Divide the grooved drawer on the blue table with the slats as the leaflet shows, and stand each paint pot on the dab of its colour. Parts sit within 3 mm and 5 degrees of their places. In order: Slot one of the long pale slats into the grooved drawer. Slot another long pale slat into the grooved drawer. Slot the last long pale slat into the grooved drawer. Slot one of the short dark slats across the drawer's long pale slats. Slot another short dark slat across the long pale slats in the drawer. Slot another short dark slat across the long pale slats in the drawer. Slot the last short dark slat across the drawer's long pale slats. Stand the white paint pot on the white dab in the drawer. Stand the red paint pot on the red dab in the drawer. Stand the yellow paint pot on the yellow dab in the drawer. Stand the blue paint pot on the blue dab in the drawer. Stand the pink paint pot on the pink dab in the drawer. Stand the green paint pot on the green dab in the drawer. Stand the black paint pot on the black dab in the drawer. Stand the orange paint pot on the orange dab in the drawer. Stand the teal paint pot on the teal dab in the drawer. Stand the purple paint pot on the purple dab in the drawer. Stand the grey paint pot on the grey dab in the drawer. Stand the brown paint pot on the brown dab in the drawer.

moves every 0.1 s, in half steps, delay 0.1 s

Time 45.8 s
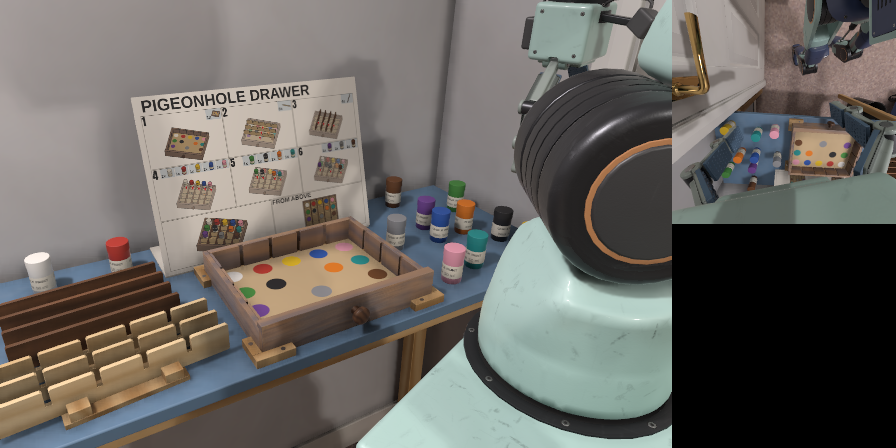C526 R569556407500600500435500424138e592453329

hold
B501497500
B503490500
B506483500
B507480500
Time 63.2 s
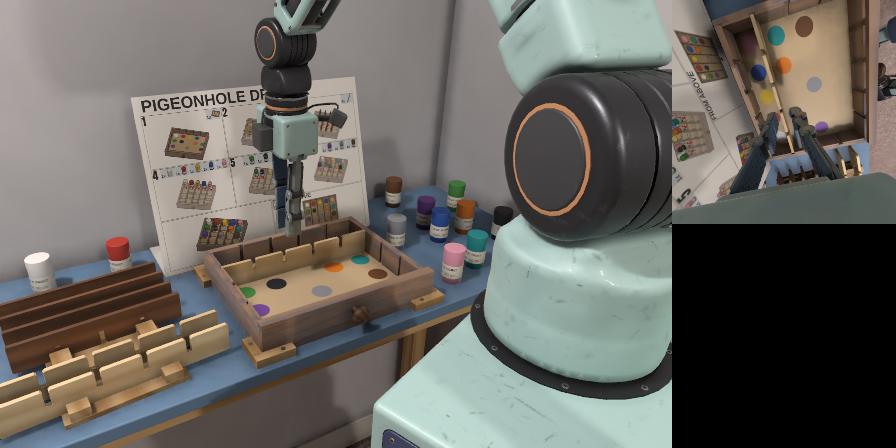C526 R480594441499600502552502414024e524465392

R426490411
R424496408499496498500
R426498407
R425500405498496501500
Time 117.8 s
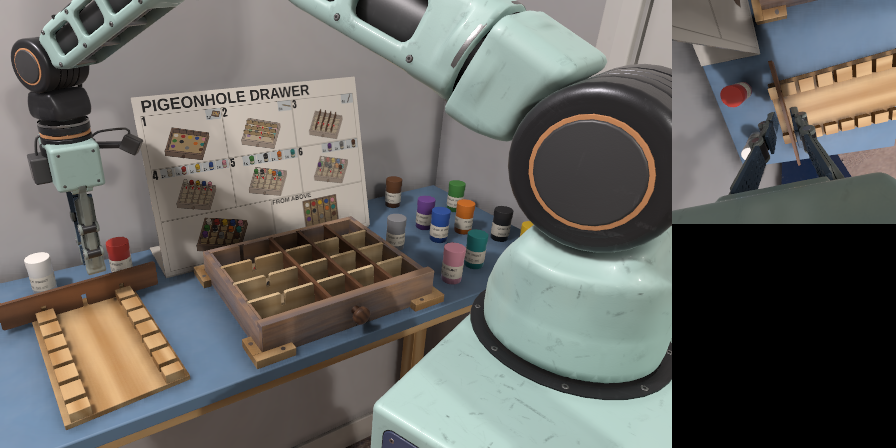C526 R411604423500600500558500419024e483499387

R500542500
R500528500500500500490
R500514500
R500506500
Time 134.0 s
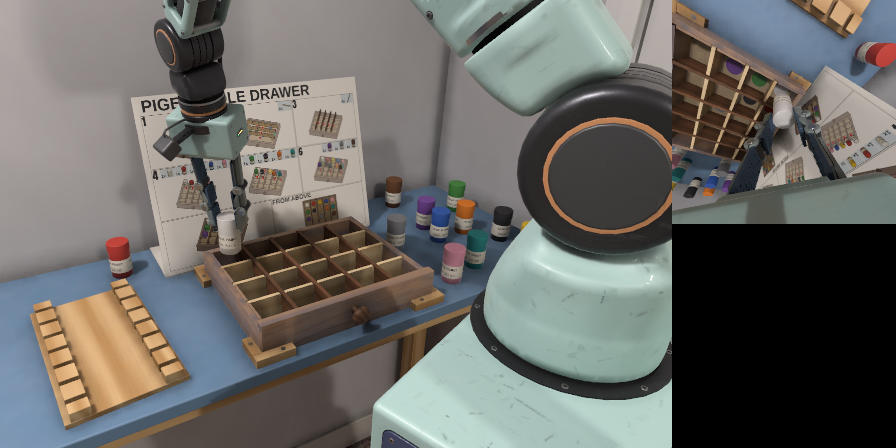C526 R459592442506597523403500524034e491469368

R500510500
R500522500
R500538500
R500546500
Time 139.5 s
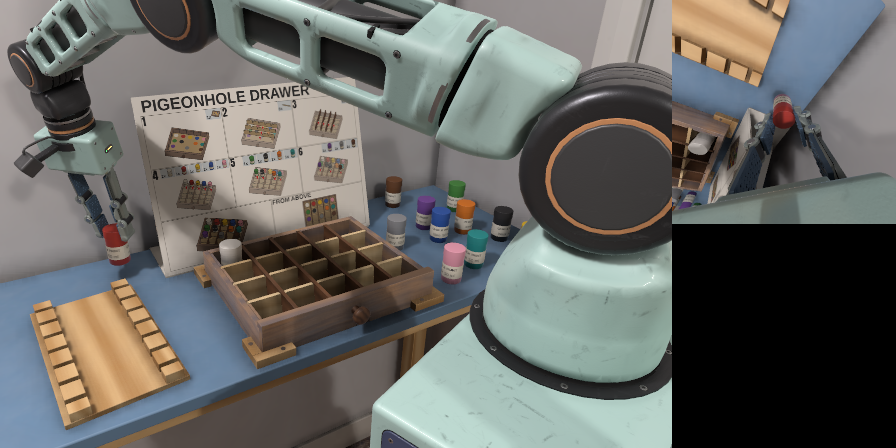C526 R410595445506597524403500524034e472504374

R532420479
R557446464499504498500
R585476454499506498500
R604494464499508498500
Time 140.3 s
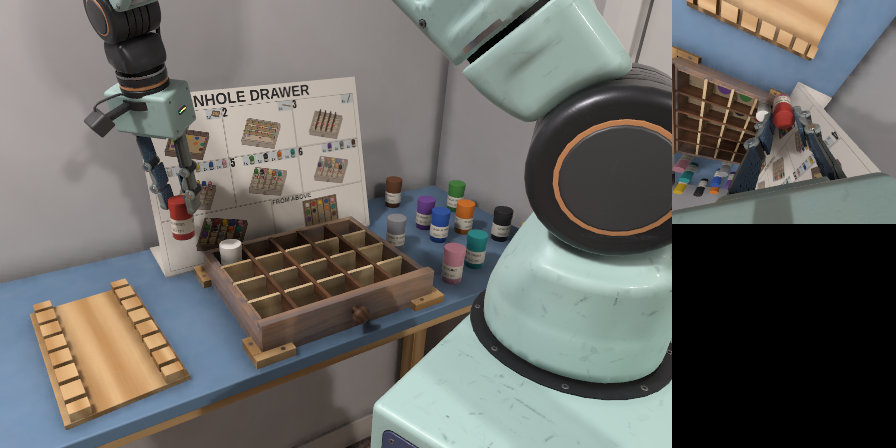C526 R448583438507597523405499532034e489468363

R610502548499508498500
R592512545499506498500
R571524537499504498500
R540534520
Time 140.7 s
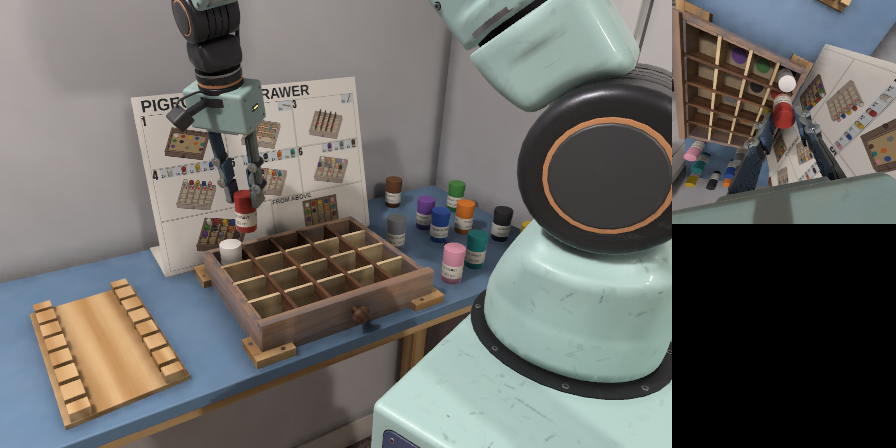C526 R469586448509597522407500536034e496466370

R514538508
R501530502
R500516500
R500506500
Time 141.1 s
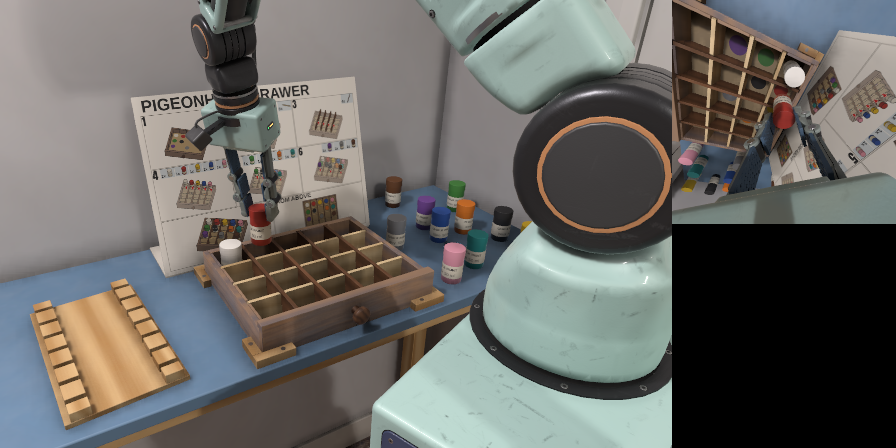C526 R471592449509597522407500537034e494469372

hold
hold
hold
R500508500
R502520499
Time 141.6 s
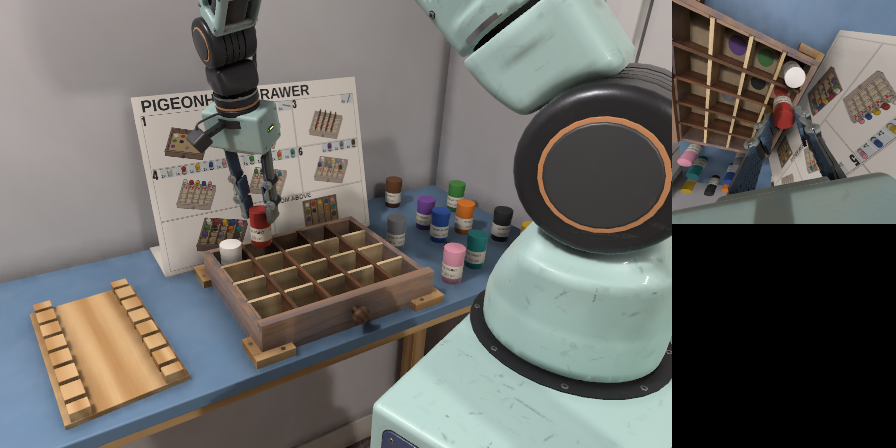C526 R471593449509597522407500537034e494469373

R502538499
R500548500
R500544500
R500532500
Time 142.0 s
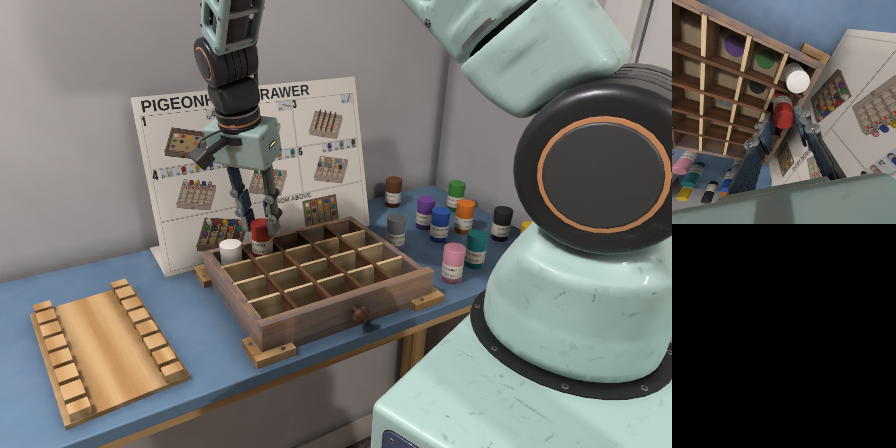C526 R471601449509597522407501537034e491474375

R502520499
R500510500500500500512
R500504500
hold
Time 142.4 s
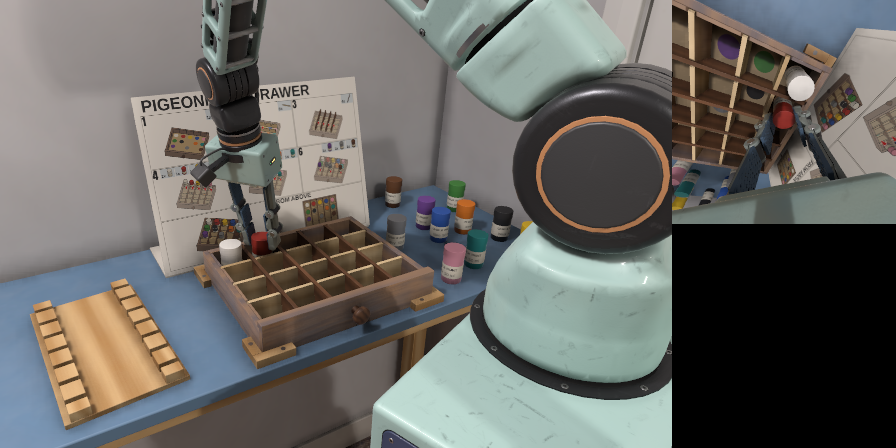C526 R471605449509597522407500536038e490476376

hold
hold
hold
R500486500
R502470499
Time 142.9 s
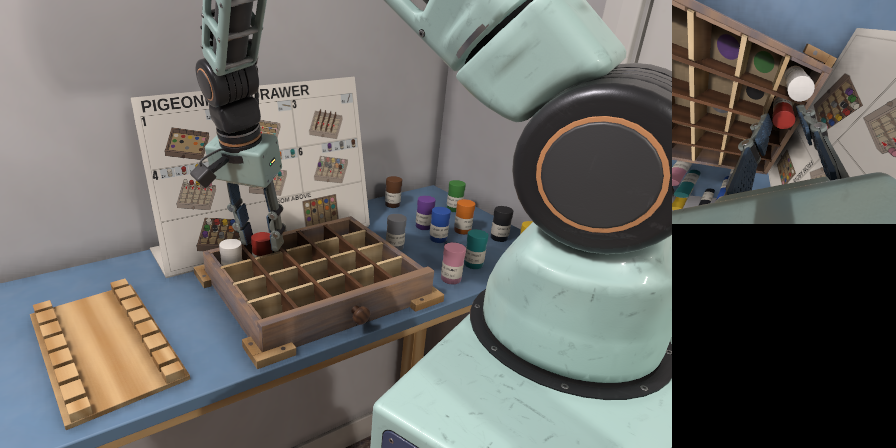C526 R471604449509597522407500536046e490475376

R509454499
R521442504497496499506
R556450511493490500500
R590466518487484501500
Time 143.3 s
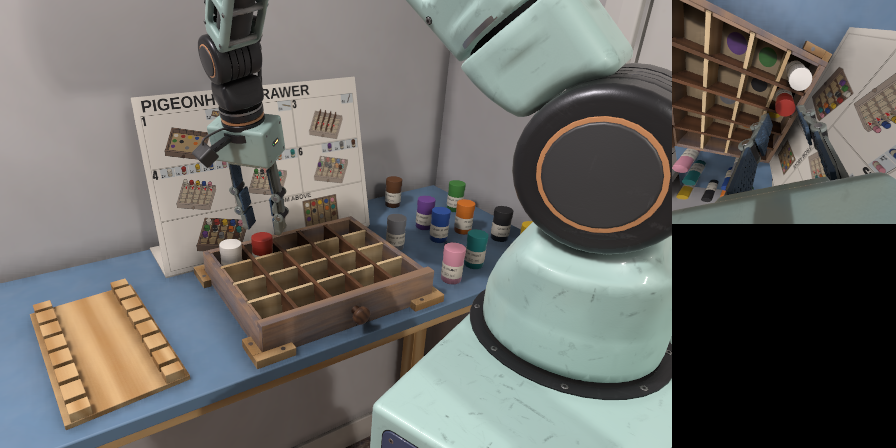C526 R474594449509597521406501534051e497467375

R613484521482480501500
R620494522481478500500
R620498522481478500500
R621498523481478500500
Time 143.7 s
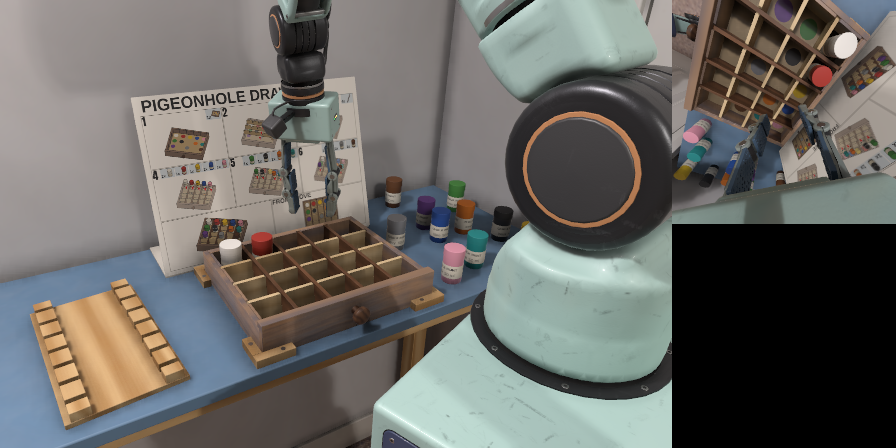C526 R499591454506599510402504519052e515463385

R623500522483478499500
R622502521483478499500
R621500523483478499500
R624500524481478500500
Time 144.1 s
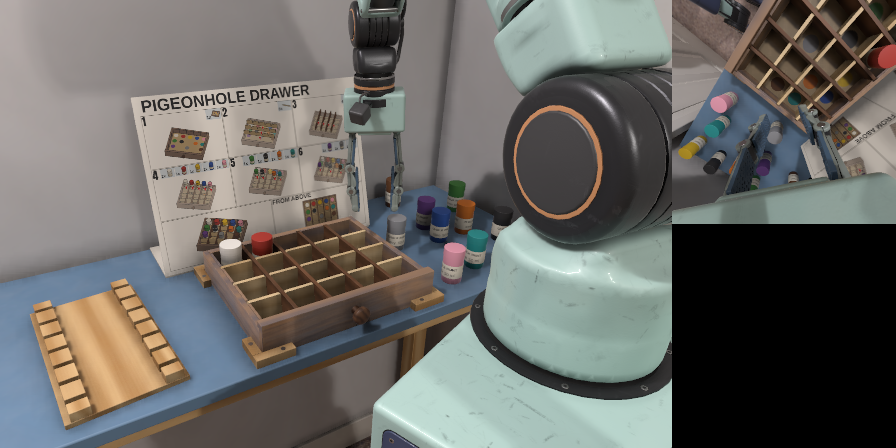C526 R527591459506600498400506502052e530466394

R623500522481478500500
R624500521483478499500
R623500522484478500500
R621500523484478500500
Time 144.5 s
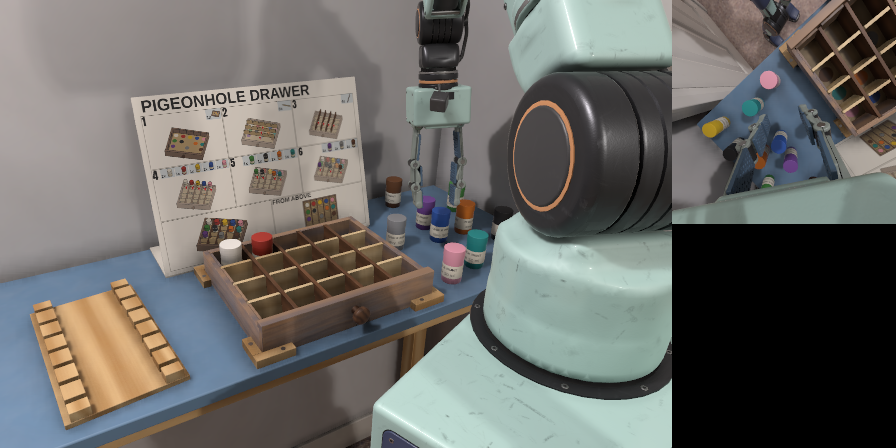C526 R554591463508599485401505484052e543473403

R621502523483478499500
R621504523483478499500
R612512520486480499500
R598520516487484498500
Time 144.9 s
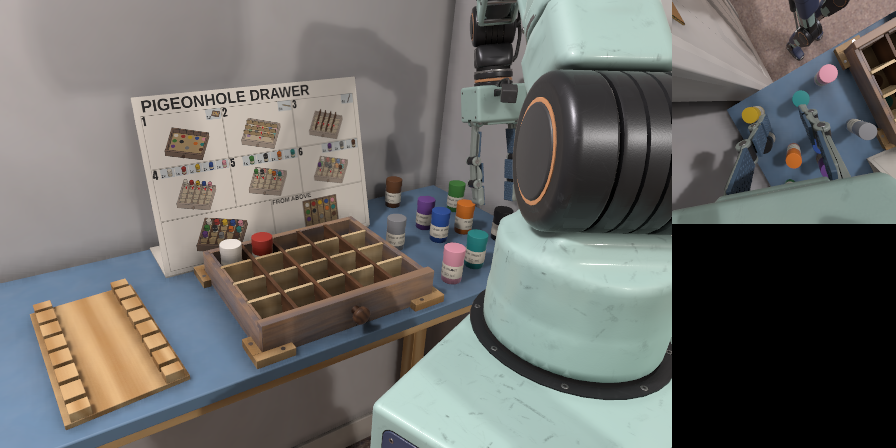C526 R581591468511596473405501467052e556486412

R564530513492488498500
R533536508496494498500
R514528503
R503514501
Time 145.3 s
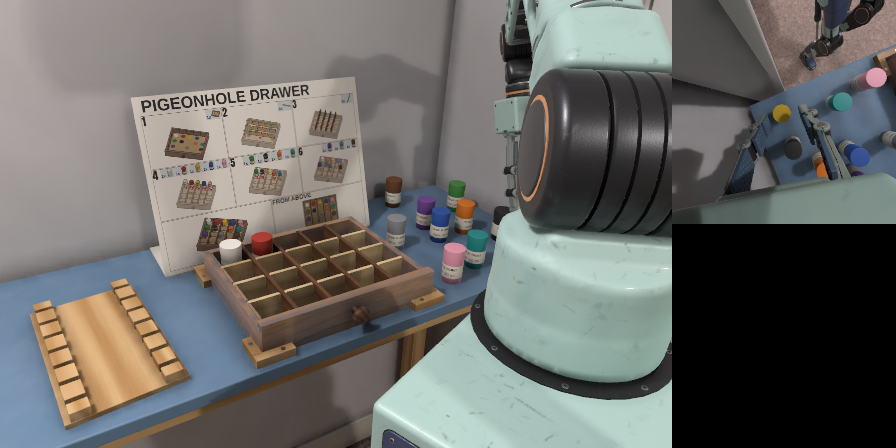C526 R593598470513594468408500461052e561496416

R500506500
hold
hold
hold
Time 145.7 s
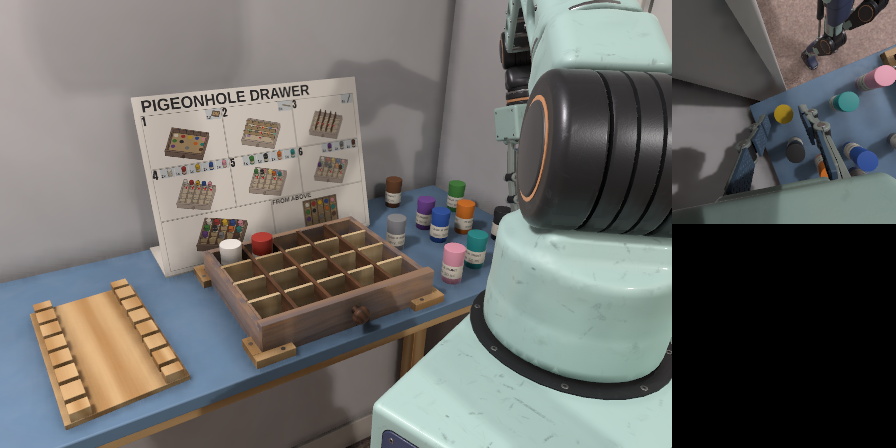C526 R593599470514594469408500461052e561496416

R501504497493498497500
R502510496485498495500
R502522496485500495500
R504530495491500496500
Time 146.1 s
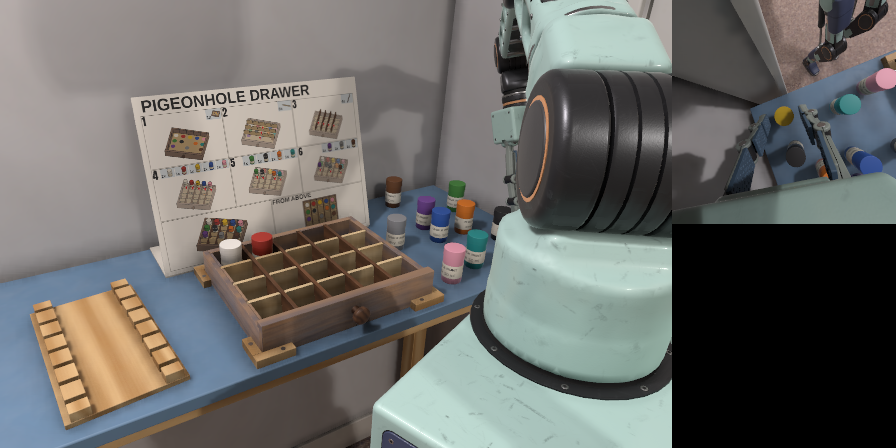C526 R594601470517591462408500460052e560503419

R503528498496500498500
R501520502499500498489
R500514500
hold
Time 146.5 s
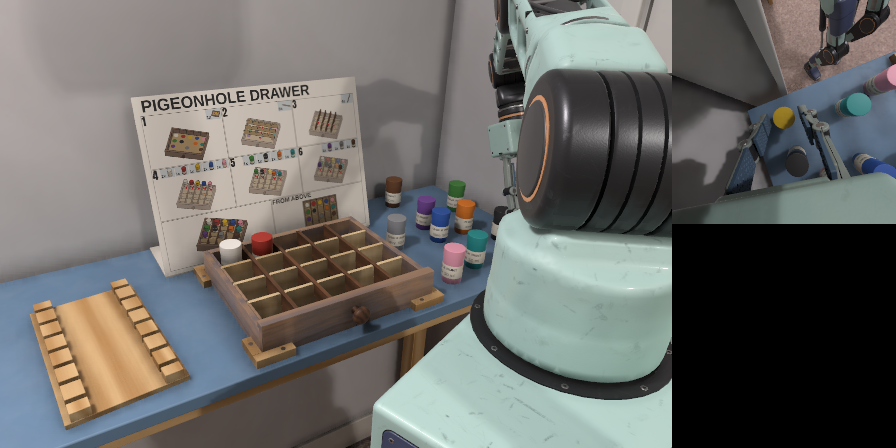C526 R594606470518590460408500460041e560508420

R500502500
hold
R500502500500500500460
hold
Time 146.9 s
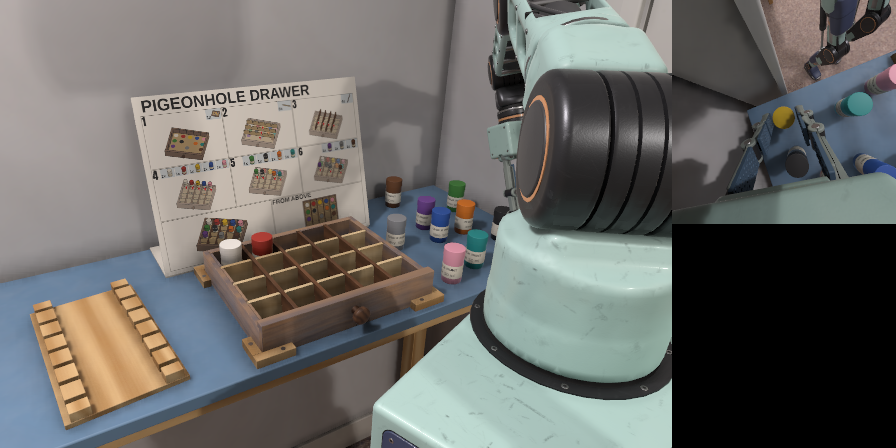C526 R594607470518590460408500460036e560508420

hold
hold
hold
hold
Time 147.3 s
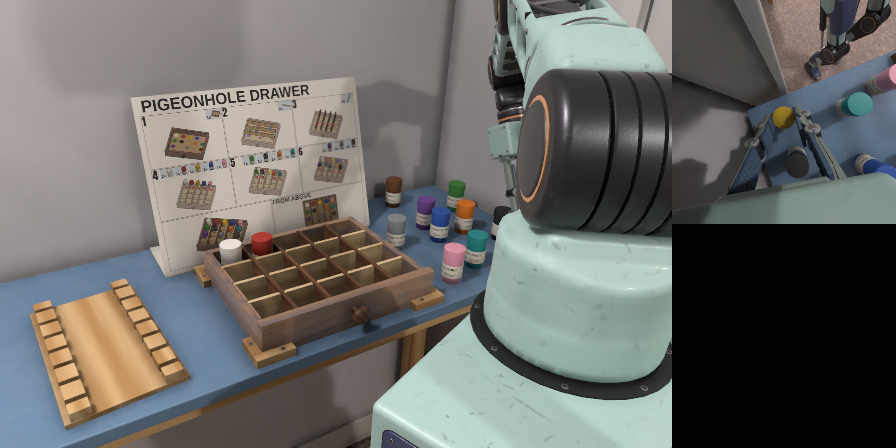C526 R594607470518590460408500460034e560508420

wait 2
R500488500
R500470500
R500442500
R497420499
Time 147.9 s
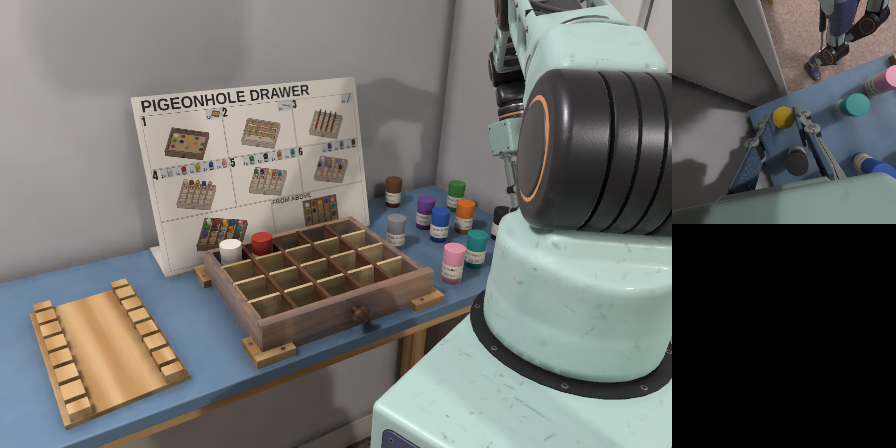C526 R594602470518590460408500460034e560504419

R479414496500506500500
R455422494500514500500
R420448491498524501500
R392474487498534501500
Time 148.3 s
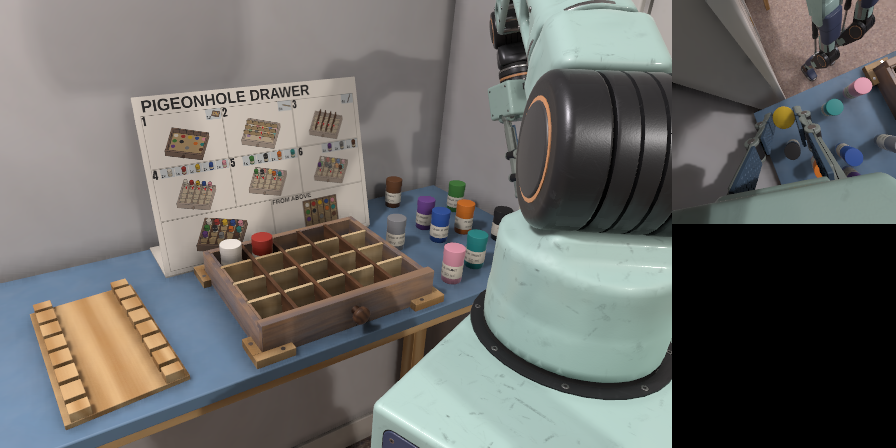C526 R587585469515590460406501467034e556494416

R378490487497538499500
R377496485498538501500
R377500485498538501500
R377500485500538500500
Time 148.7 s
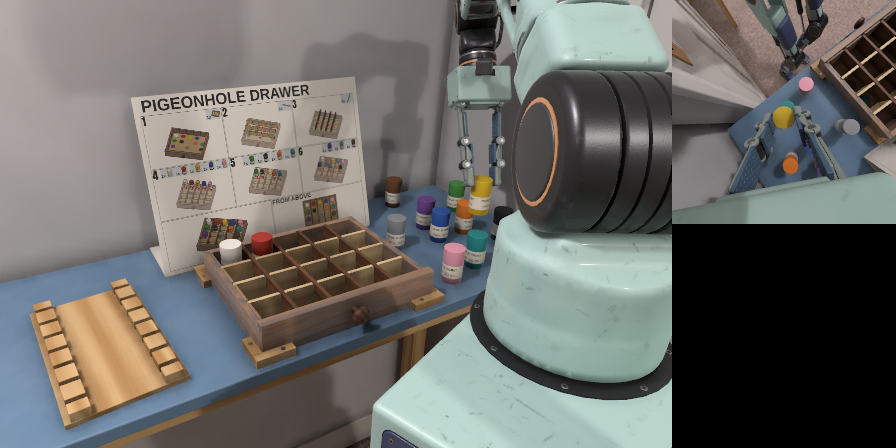C526 R561583466503590457400501494034e546490414

R374500484500540500500
R377498485499538503500
R378500487499538503500
R376500488500538500500
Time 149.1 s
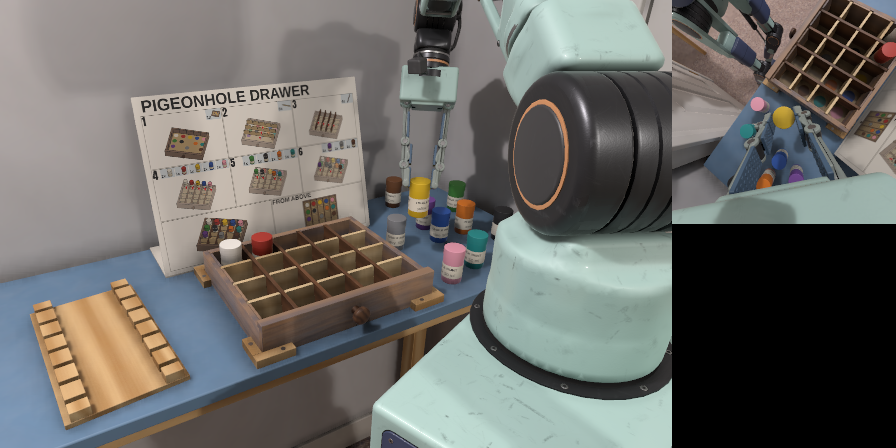C526 R533583462490590457403500523034e537485411

R375500486500538500500
R378500487501538502500
R378500487501538502500
R380502486500538500500
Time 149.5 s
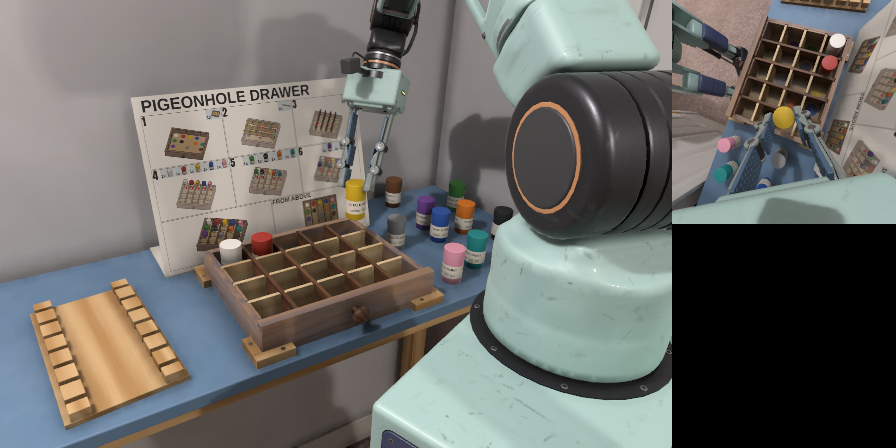C526 R506583460478590462414500550034e528482407

R395512488500534500500
R418522491501526502500
R455532494501516502500
R483536499
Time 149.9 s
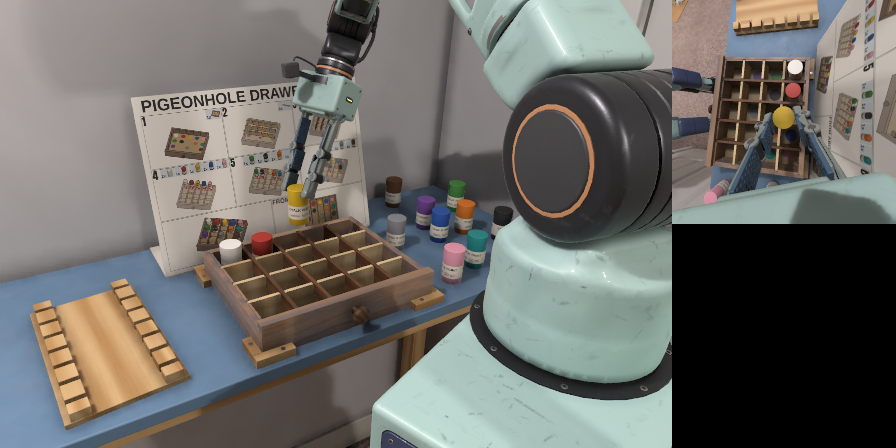C526 R485587457471590468427500568034e521481405

R498528501
R501516502
hold
hold
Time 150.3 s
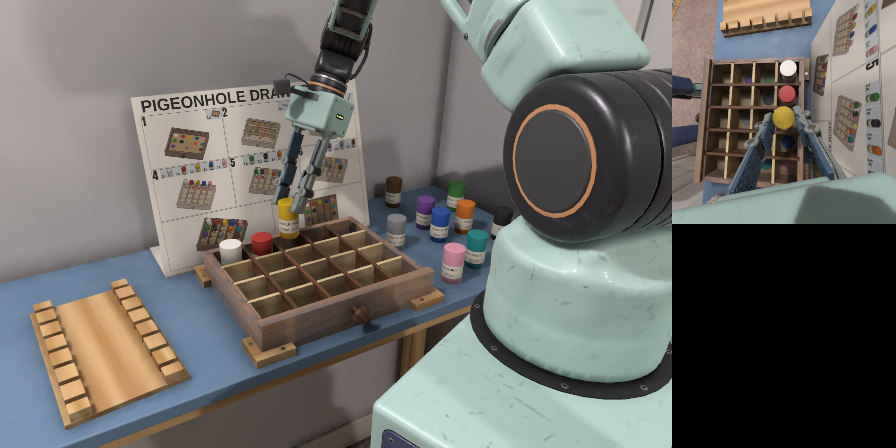C526 R484592457470590469428500569034e521483406

hold
R504510500
R507520500
R505536501498502501500
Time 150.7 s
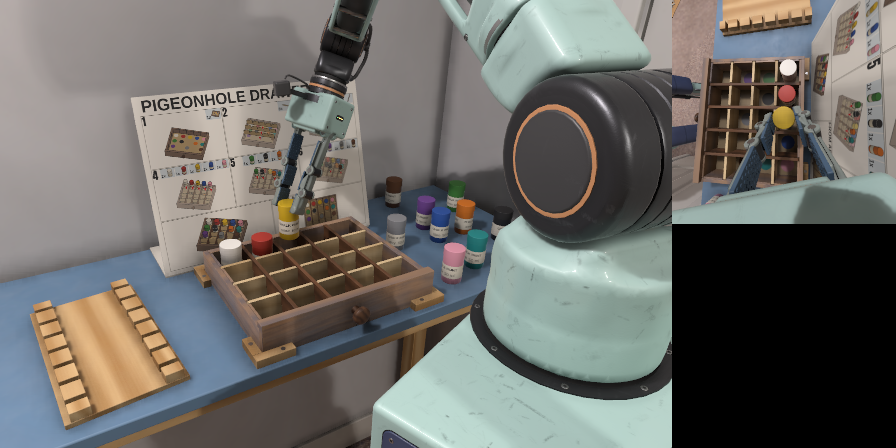C526 R484594457470590469428500569034e521484407

R501548502
R500548500500500500500
R500536500
R500520500
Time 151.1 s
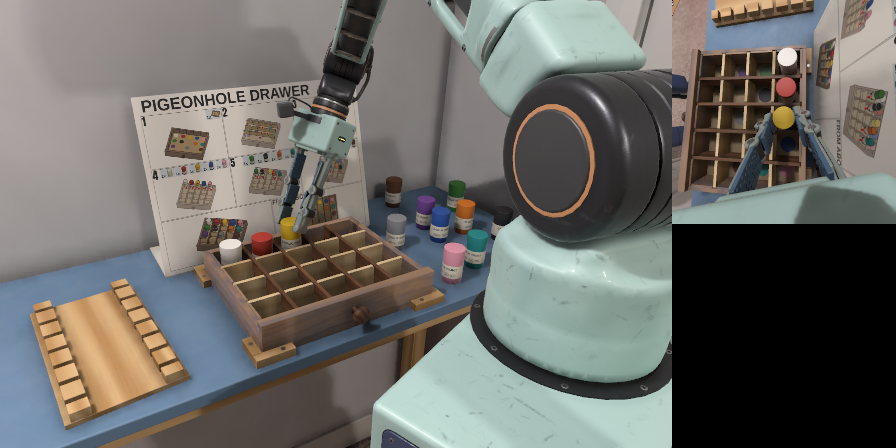C526 R485603457470590468428500570034e521490410

R500510500500500500512
R500504500
hold
hold
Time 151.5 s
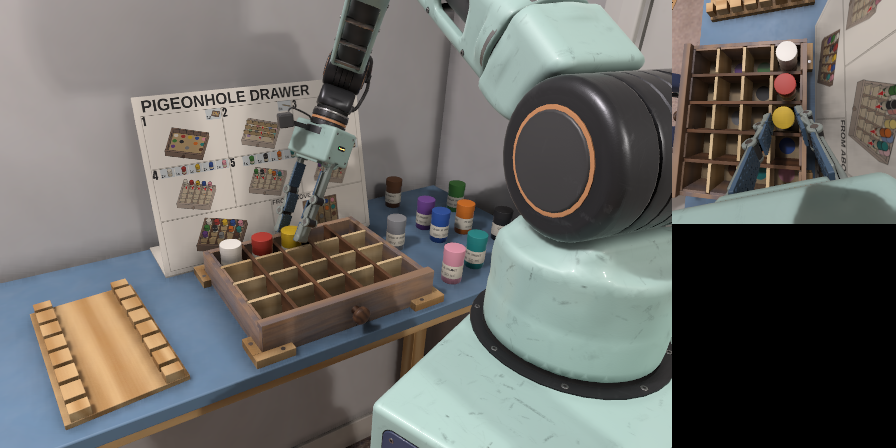C526 R485605457470590468428500570046e520491410

hold
hold
R500486500
R503470501
R511450503502498499500
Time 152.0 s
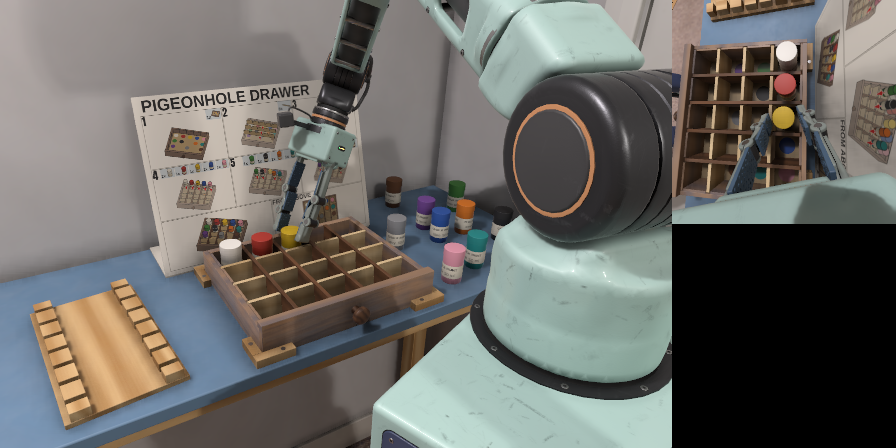C526 R485603457469590468428500570046e521489409

R527438510505496497506
R560446523510490494500
R593466535515484491500
R614484544516482488500
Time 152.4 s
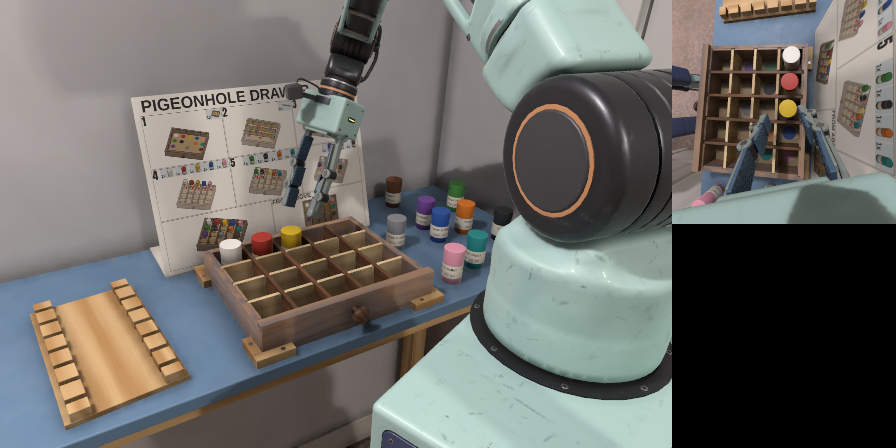C526 R494592461474593472424499566052e525481406

R621494547518480487500
R624500547520480486500
R620502545520480486500
R623502546520480486500
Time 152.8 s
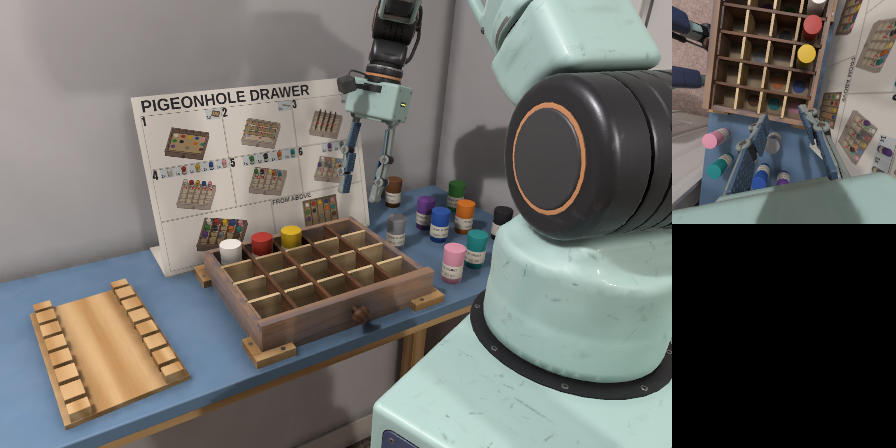C526 R521591471487598483415498553052e532479406

R620504545521482488500
R612510543519482489500
R599518537516484488500
R569530526511490491500
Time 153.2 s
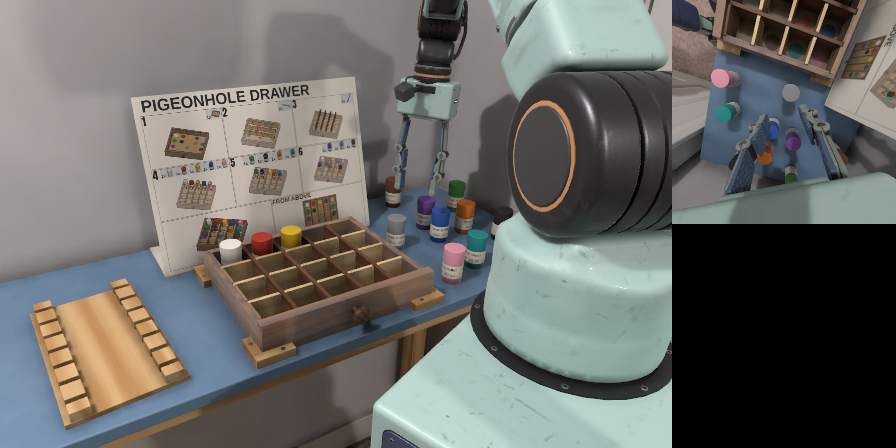C526 R547592480497600495409499540052e539480408

R536536514507494496500
R513528506
R504516502
R500508500
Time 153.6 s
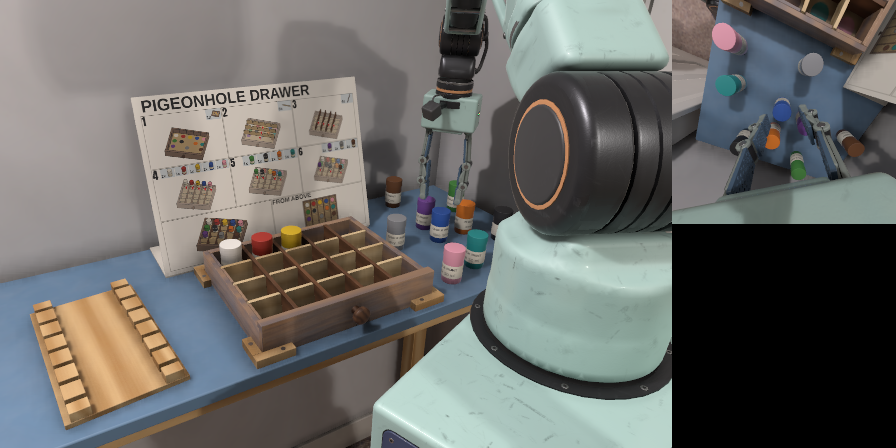C526 R554598483500600500407500537052e541482410

hold
hold
hold
R502514499
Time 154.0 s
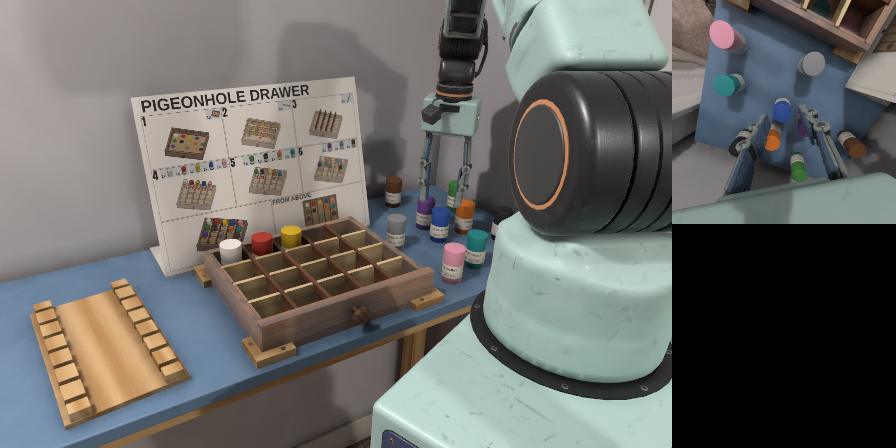C526 R554599483500600500407500537052e541483410

R505528497
R505534497
R502532499502500499489
R500522500
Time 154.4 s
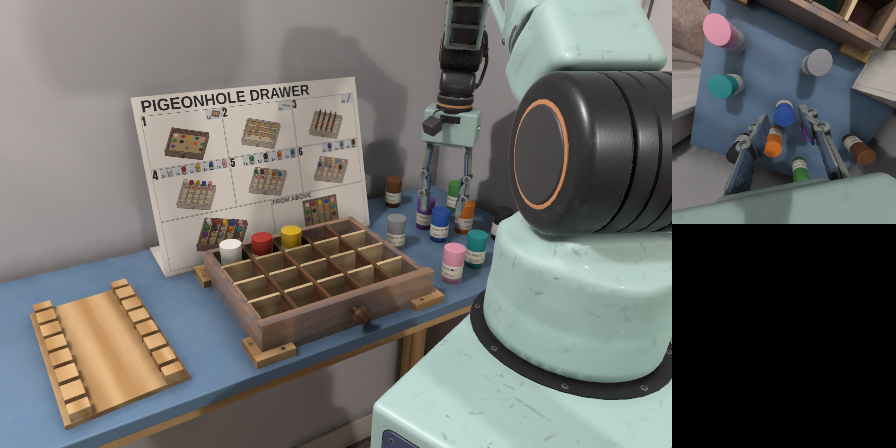C526 R555606483500600500407500537052e542486412

R498510501
hold
R500502500
R500500500500500500460
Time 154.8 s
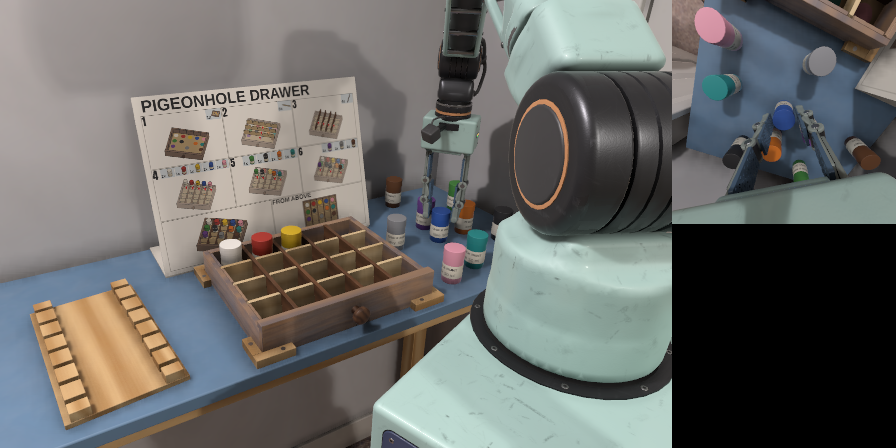C526 R555607483500600500407500537041e541486412

R500500500
hold
hold
hold
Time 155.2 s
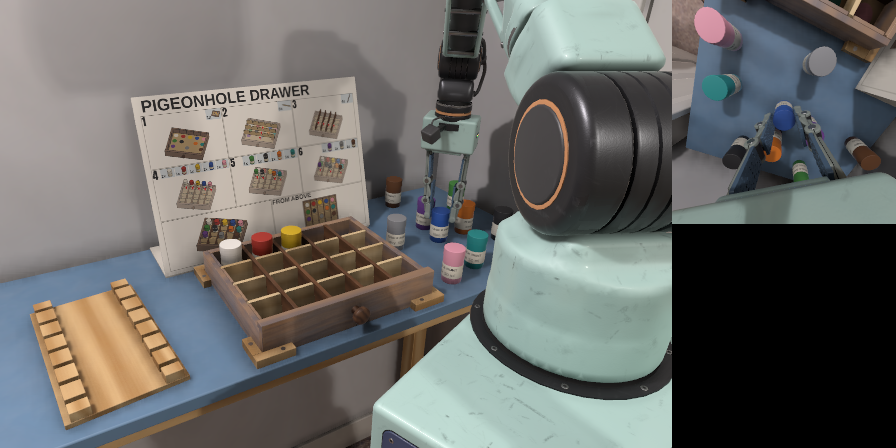C526 R555607483500600500407500537034e541486412

hold
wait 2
R500486500
R500468500
R500436500
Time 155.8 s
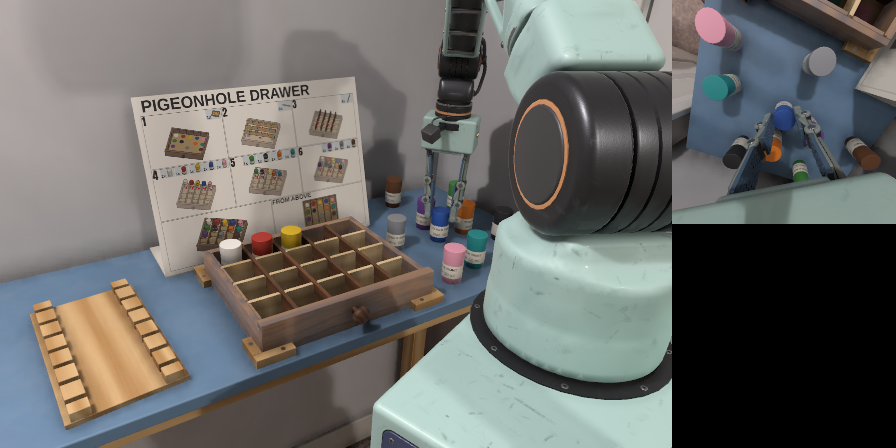C526 R555605483500600500407500537034e541484411

R495414499
R473412490
R445428482
R411456472
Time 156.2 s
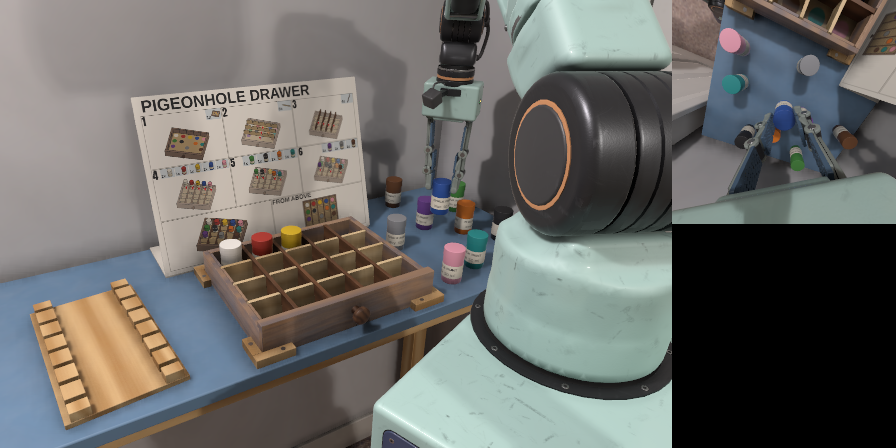C526 R551588481500600501407500537034e538474404

R388480464
R379496460
R376498460
R376500460
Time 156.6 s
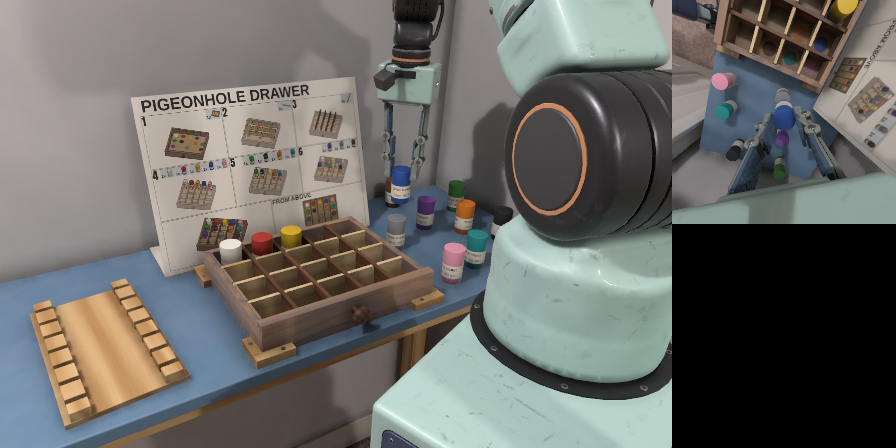C526 R526584474500600500407500537034e526469397

R379502460498500501500
R392512464
R410524470
R445536482
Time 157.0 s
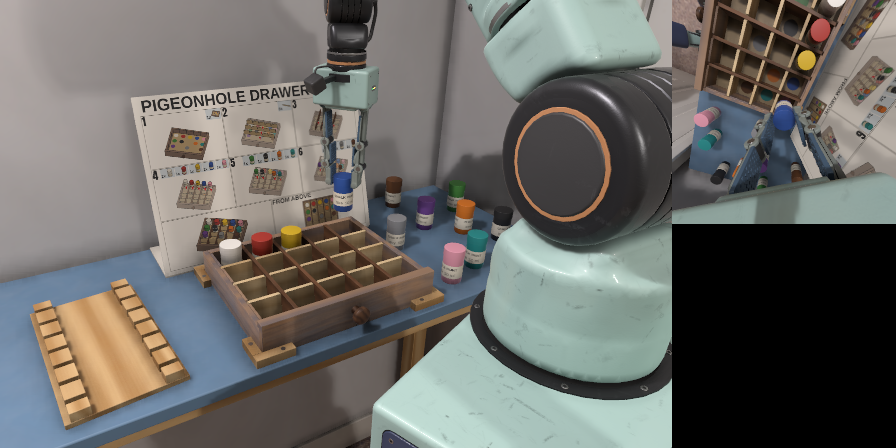C526 R501585466500600500407500537034e515470392

R477540493
R495530499
R500516500
R500506500
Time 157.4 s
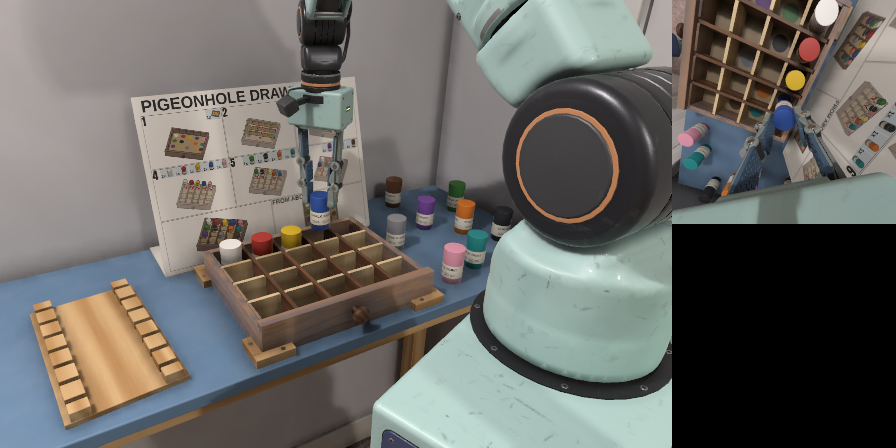C526 R496593464500600500407500537034e513473394

hold
R500500500
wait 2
R500508500
R499520498
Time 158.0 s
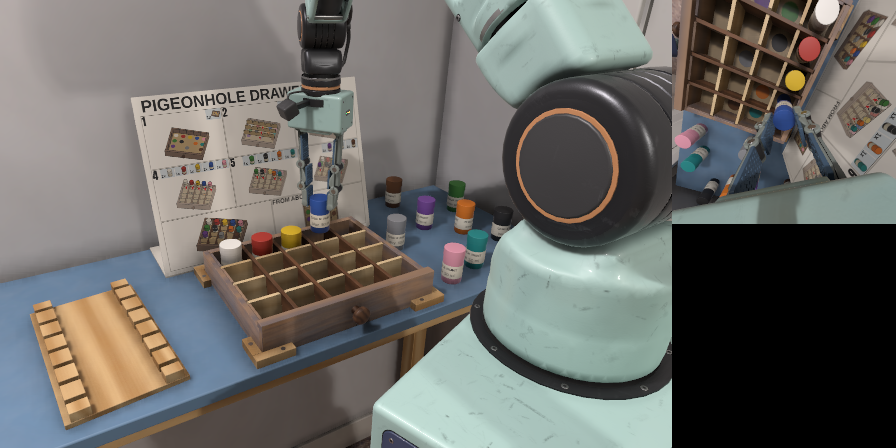C526 R496593464500600500407500537034e513473394

R499536498
R499546498
R499542498
R499532498
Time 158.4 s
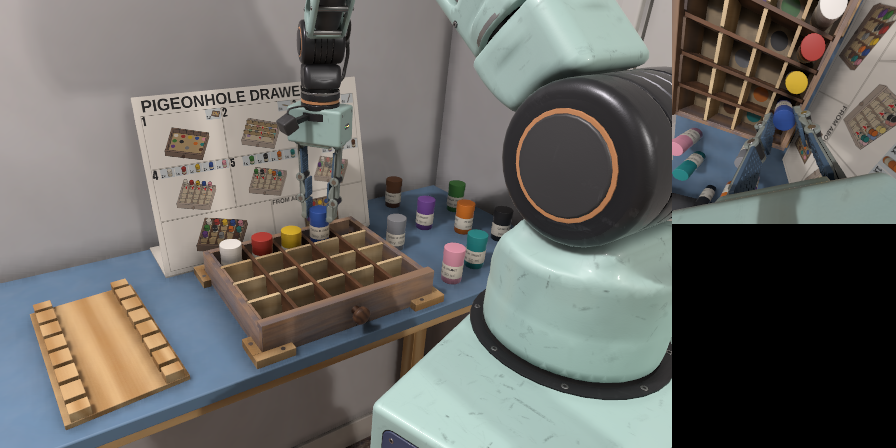C526 R496602464500600500407500537034e511478397

R499518498
R499510498500500500512
R499504498
hold
